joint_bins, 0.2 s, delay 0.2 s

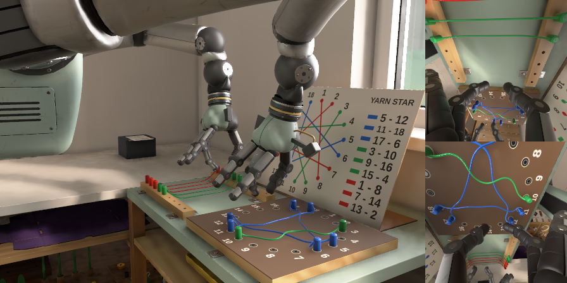R joints 104 33 -105 109 -68 19 -28, 465 -79 97, -13 22 -97, -96 -29 6, 24, tips 0 -22 145, 23 100 131, 0 20 146, -23 102 129. L joints 107 44 -109 114 -65 16 -16, 472 140 97, -6 -27 -96, 100 4 -8, 24, tips 0 22 145, 23 -100 131, 0 -20 147, -23 -100 132. Torso joints 665. Base. Camera 98 -721 313, 37 91 -17, 93 -37 0

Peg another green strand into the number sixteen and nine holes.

123 114 137 142 129 111 183 50 128 128 128 128 128 128 128 128 128 128 128 128 130 123 121 106 123 140 91 50 128 128 128 128 128 128 128 128 128 128 128 128 128 128 128 128
